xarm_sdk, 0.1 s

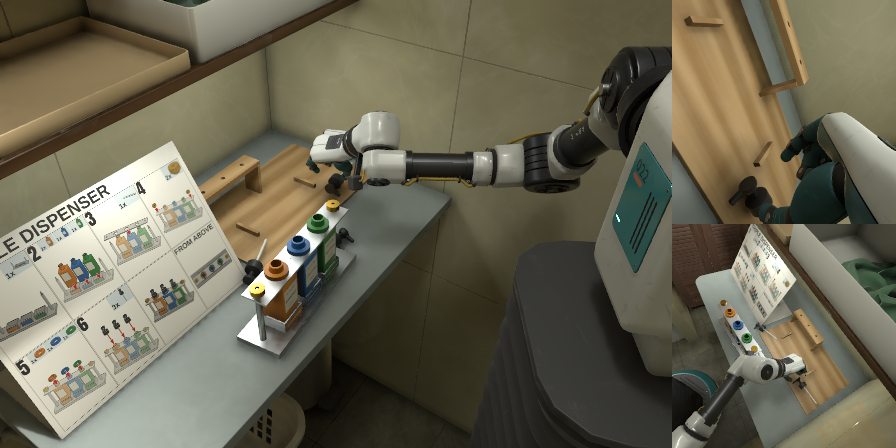R 440 -573 86, 0 -49 -87, 97 -20 11, 31, tips 15 15 124, 15 78 126, 6 44 74, -10 40 66, -22 40 60. Base. Camera 339 487 808, 6 -77 -63, -100 -8 0
arm.set_servo_cartesian([440.1, -572.8, 86.0, 172.8, 28.7, 75.0])
arm.set_gripper_position(273)
arm.move_thumb(14.9, 15.0, 124.2)
arm.move_index(15.3, 78.1, 125.5)
arm.move_middle(6.0, 43.6, 74.3)
arm.move_ring(-9.8, 40.4, 66.2)
arm.move_little(-21.6, 39.5, 59.6)
base.move(0.0, 0.0, 0.0)

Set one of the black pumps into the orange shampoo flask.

arm.set_servo_cartesian([433.2, -602.4, 64.6, 169.7, 29.3, 67.4])
arm.set_gripper_position(275)
arm.move_thumb(15.0, 14.9, 124.2)
arm.move_index(15.3, 77.6, 125.5)
arm.move_middle(6.0, 43.4, 74.5)
arm.move_ring(-9.6, 40.4, 65.8)
arm.move_little(-21.2, 39.8, 59.7)
base.move(0.0, -0.1, 0.0)
